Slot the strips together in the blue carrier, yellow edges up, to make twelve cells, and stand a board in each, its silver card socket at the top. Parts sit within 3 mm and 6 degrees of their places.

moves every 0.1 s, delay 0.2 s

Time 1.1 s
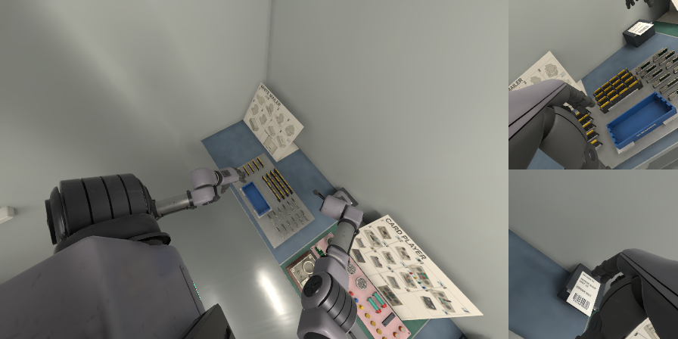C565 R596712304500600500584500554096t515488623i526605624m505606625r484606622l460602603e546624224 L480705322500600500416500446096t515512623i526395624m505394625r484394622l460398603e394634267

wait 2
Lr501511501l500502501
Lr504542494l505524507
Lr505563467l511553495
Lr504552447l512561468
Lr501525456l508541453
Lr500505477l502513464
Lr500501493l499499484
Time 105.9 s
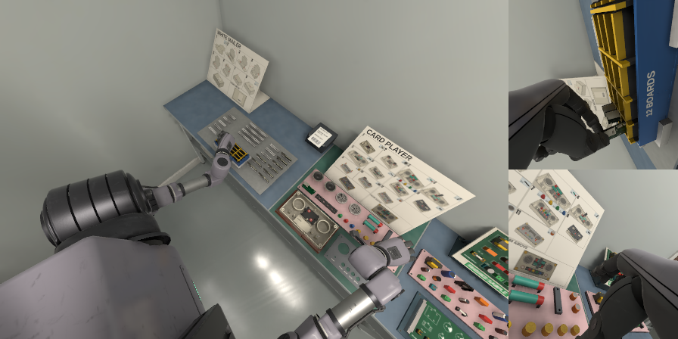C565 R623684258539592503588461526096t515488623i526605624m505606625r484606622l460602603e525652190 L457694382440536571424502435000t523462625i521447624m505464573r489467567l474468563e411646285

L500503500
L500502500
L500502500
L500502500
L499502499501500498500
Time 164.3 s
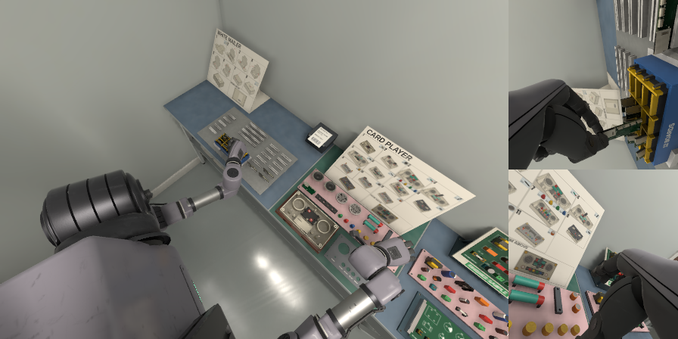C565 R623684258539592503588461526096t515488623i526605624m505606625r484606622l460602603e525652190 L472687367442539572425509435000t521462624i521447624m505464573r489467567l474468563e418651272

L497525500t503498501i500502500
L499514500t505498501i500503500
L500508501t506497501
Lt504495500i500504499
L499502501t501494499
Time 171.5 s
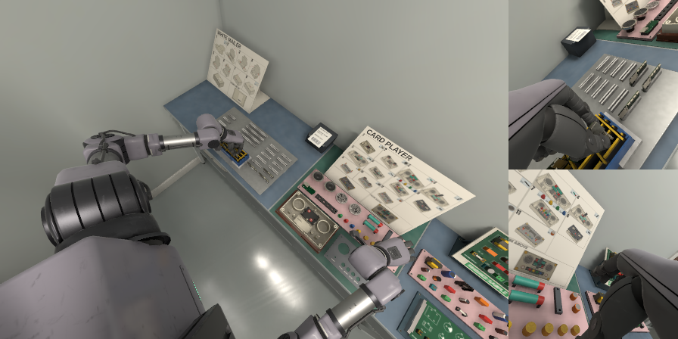C565 R623684258539592503588461526096t515488623i526605624m505606625r484606622l460602603e525652190 L479693363497599490408494461000t522465626i521449625m505466570r489467567l474468563e394616316

L500511500
L500511500
L500510500
L500508500
hold
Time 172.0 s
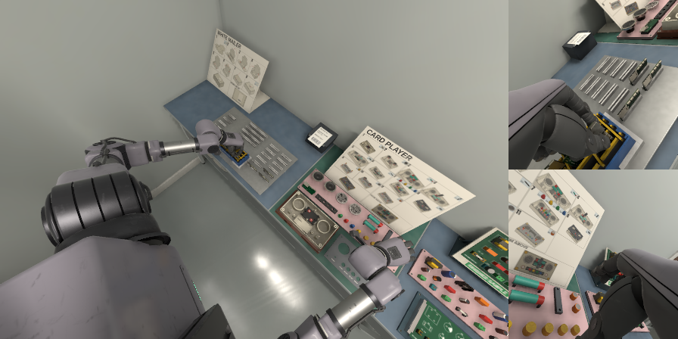C565 R623684258539592503588461526096t515488623i526605624m505606625r484606622l460602603e525652190 L479698363500600494408498461000t522465626i521449625m505466570r489467567l474468563e395621312

hold
hold
Lt501509500i501492501m500498504
Lt501513499m500496505
Lt502514498m500495505
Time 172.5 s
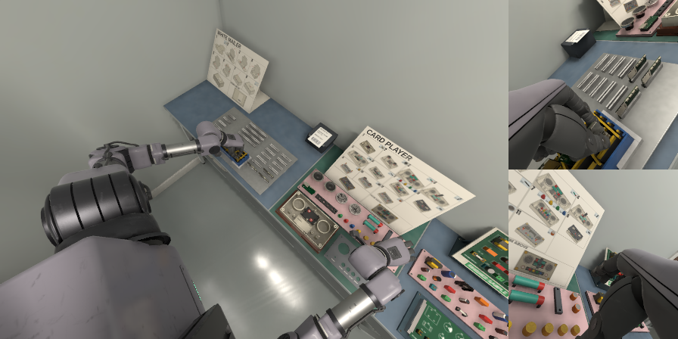C565 R623684258539592503588461526096t515488623i526605624m505606625r484606622l460602603e525652190 L479699363500600494408498461000t522465626i521448625m505465571r489467567l474468563e396622311

Lt500505499i500496500m500499501
Lt500495500i500499500m500502498
Lt499491501m500503497
hold
Lt500495500
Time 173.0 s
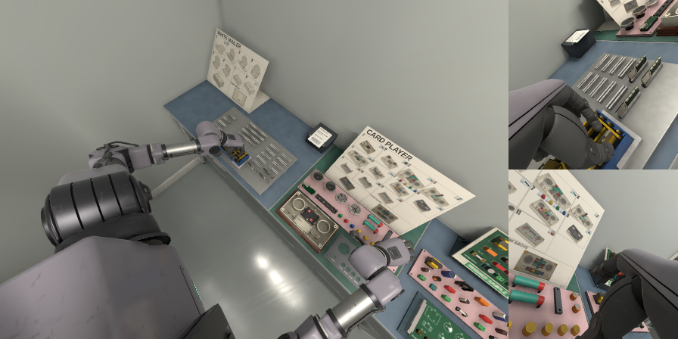C565 R623684258539592503588461526096t515488623i526605624m505606625r484606622l460602603e525652190 L479699363500600494408498461005t523472625i522440625m505464573r489467567l474468563e396622311

hold
hold
hold
L500499500
L500496500
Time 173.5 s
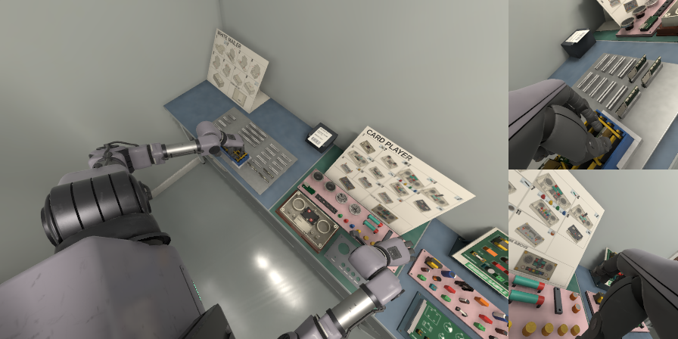C565 R623684258539592503588461526096t515488623i526605624m505606625r484606622l460602603e525652190 L479699363500600494408498461000t523467625i522441625m505464572r489467567l474468563e396622311

L500492500
L500489500501500501500
L501489499506499503500
L502490497511497507500
L503493494516495510500
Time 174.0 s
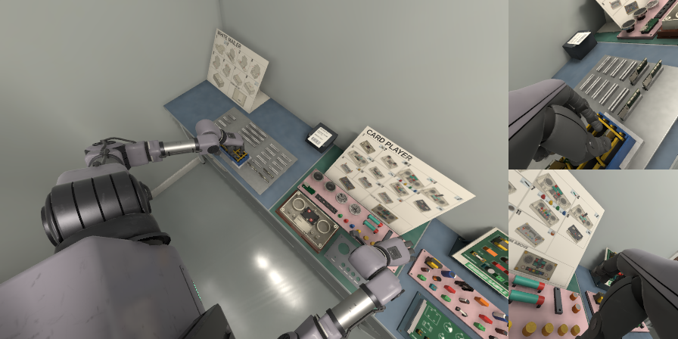C565 R623684258539592503588461526096t515488623i526605624m505606625r484606622l460602603e525652190 L479695363498600497408497460000t523467625i522441625m505464572r489467567l474468563e394619312

L503494494520494513500
L503495493525493515500
L504496493528492517500
L504498492529491518500
L504500493529491519500
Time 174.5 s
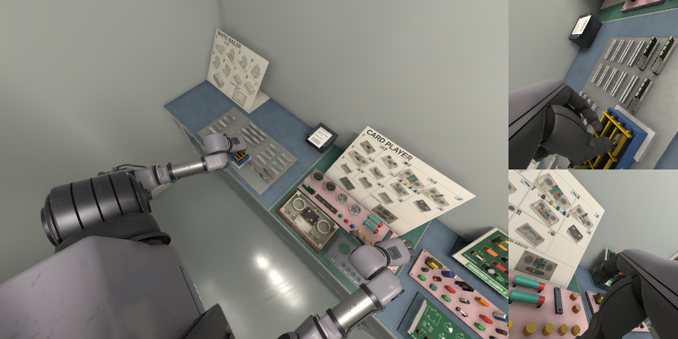C565 R623684258539592503588461526096t515488623i526605624m505606625r484606622l460602603e525652190 L479692362475591532414494449000t523467625i522441625m505464572r489467567l474468563e403640291

L504502494528491519500
L504504494527492519500
L504505495524493517500
L504506496521495514500
L503506497516496510500
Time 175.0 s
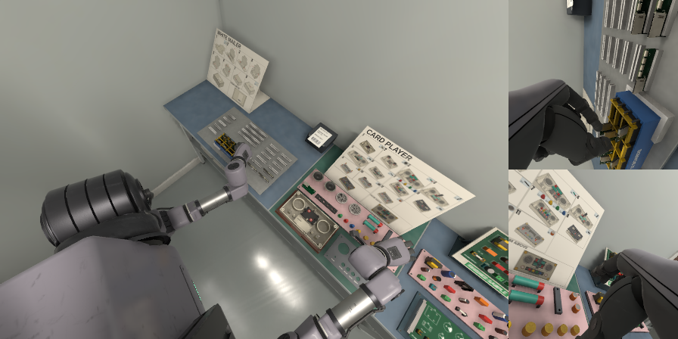C565 R623684258539592503588461526096t515488623i526605624m505606625r484606622l460602603e525652190 L480691360443556561425496434000t523467625i522441625m505464572r489467567l474468563e426653266

L502506498511498507500
L501504500506499504500
hold
hold
hold
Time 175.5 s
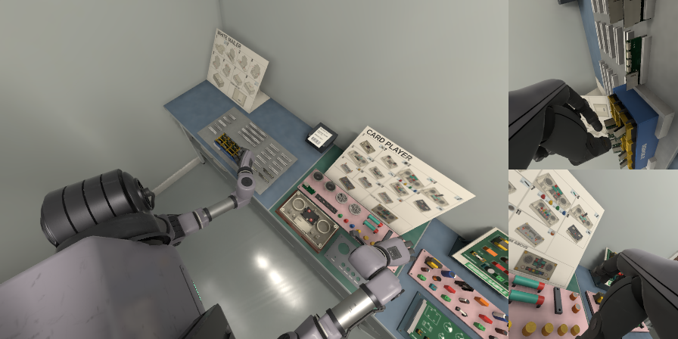C565 R623684258539592503588461526096t515488623i526605624m505606625r484606622l460602603e525652190 L481692359435537567428500430000t523467625i522441625m505464572r489467567l474468563e432654265

L495502498505501495500
L492505497509502490500
L493509497507502492500
L498511500
L503510502
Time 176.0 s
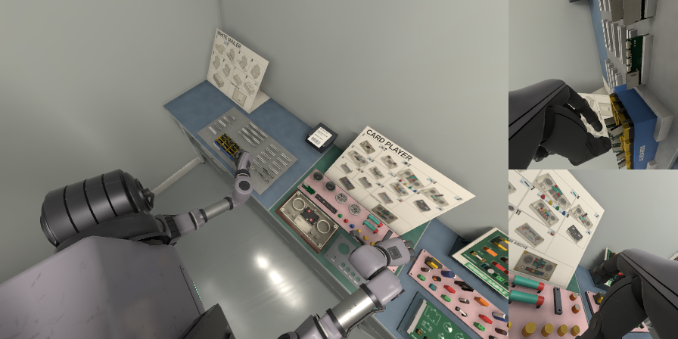C565 R623685258539592503588462526096t515488623i526605624m505606625r484606622l460602603e525652190 L478694358440537571428512432000t523467625i522441625m505464572r489467567l474468563e427654264

L502508501
hold
hold
hold
Lt500495500i499507499
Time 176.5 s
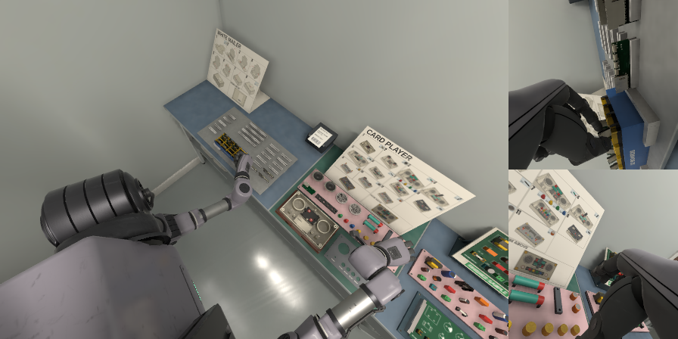C565 R623684258539592503588461526096t515488623i526605624m505606625r484606622l460602603e525652190 L479698359440537571428513432000t523467625i522441625m505464572r489467567l474468563e428654265

hold
hold
hold
Lt499497500i500504499
Lt499495499i500505498
Lt499493499i499506497
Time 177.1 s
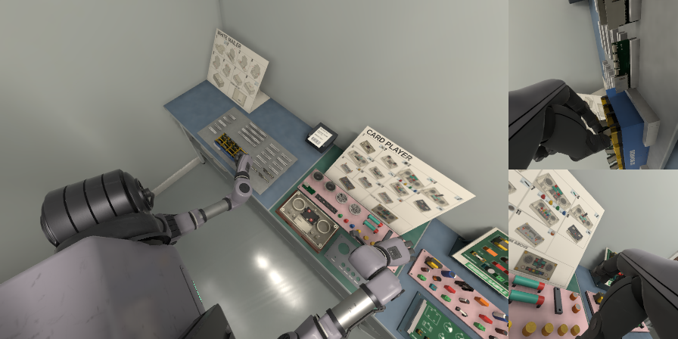C565 R623684258539592503588461526096t515488623i526605624m505606625r484606622l460602603e525652190 L479698359440537571428513432000t523464625i521446625m505464572r489467567l474468563e428654265

Lt499492498
Lt500491497i500506497
Lt501491496i499507496
hold
hold
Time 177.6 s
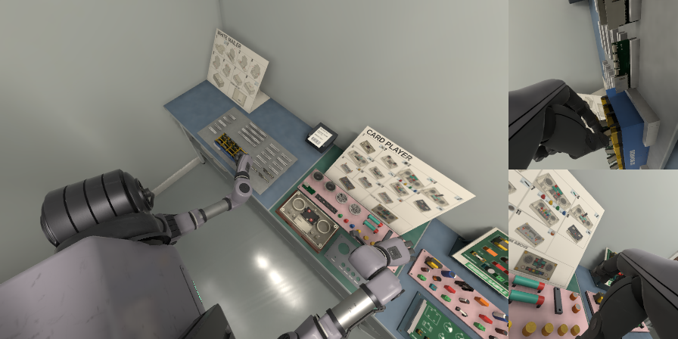C565 R623684258539592503588461526096t515488623i526605624m505606625r484606622l460602603e525652190 L479698359440537571428513432000t522462625i521446624m505464572r489467567l474468563e428654265

L500498500
L500494500499500501500
L500487502497501503500
L502481504495501505500
L502474505495502506500
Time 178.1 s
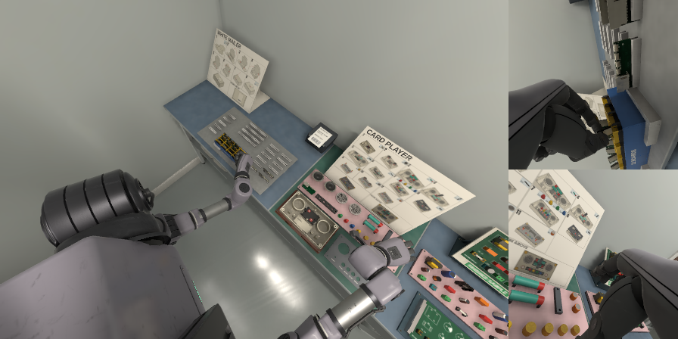C565 R623684258539592503588461526096t515488623i526605624m505606625r484606622l460602603e525652190 L479696359440537571427512432000t522462624i521447624m505464572r489467567l474468563e428654265

L501470504496502505500
L498471504497502504500
L495474506498502504500
L492480510498502503500
L489485513499502502500
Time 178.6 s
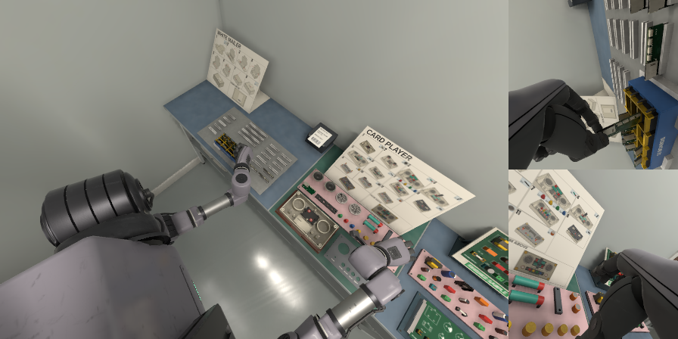C565 R623684258539592503588461526096t515488623i526605624m505606625r484606622l460602603e525652190 L479683361439538570425500434000t522462624i521447624m505464572r489467567l474468563e425653266

L488491513
L489496512500500501500
L492499508
L495500505
L497501502
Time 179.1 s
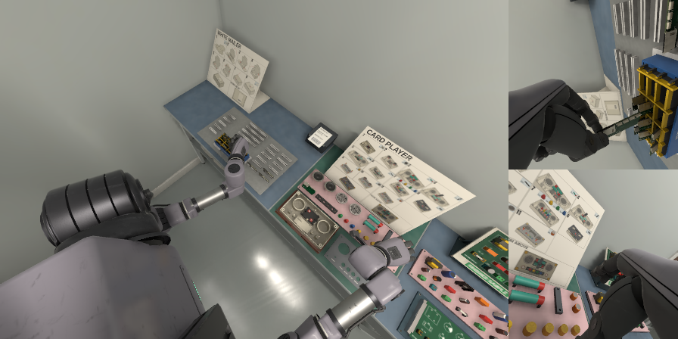C565 R623684258539592503588461526096t515488623i526605624m505606625r484606622l460602603e525652190 L474677367440537571423497436000t522462624i521447624m505464572r489467567l474468563e419651272

L499501501
hold
hold
L499504500500497499500
L498509499501494499500
L498517499501495499500
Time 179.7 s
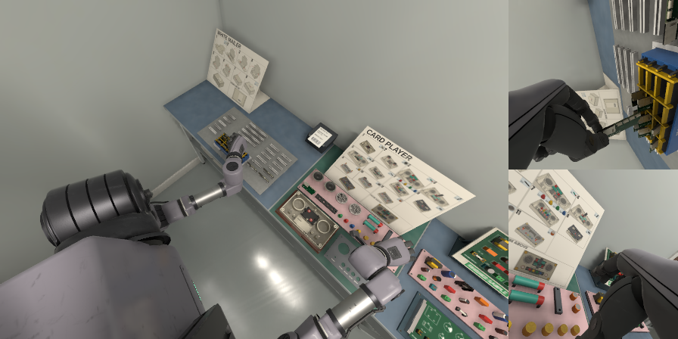C565 R623684258539592503588461526096t515488623i526605624m505606625r484606622l460602603e525652190 L473677368439537570424497436000t522462624i521447624m505464572r489467567l474468563e419651273

L499524499501497499500
L499529500
L500531500
L500528500
L500522500
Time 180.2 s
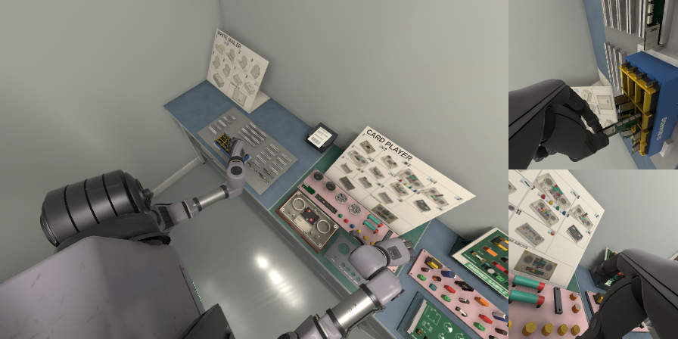C565 R623684258539592503588461526096t515488623i526605624m505606625r484606622l460602603e525652190 L472689368435537567428499431000t522462624i521447624m505464572r489467567l474468563e423652272

L500513501
L500507501
L500503500
L499503500
L500503500
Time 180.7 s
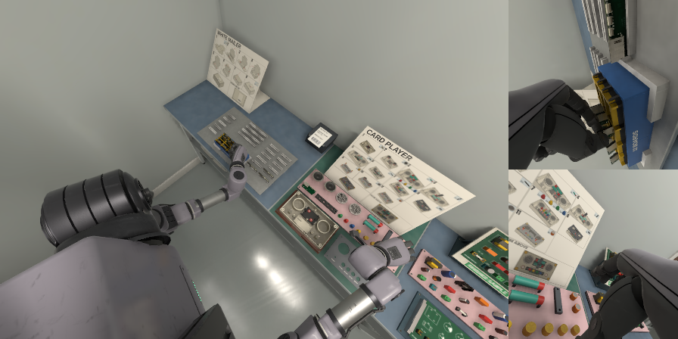C565 R623684258539592503588461526096t515488623i526605624m505606625r484606622l460602603e525652190 L472697368436537567428499431000t522462624i521447624m505464572r489467567l474468563e425653272

L500502500
L499502499501500498500
L498502498502500497500
hold
L499501498t501500501i500502501
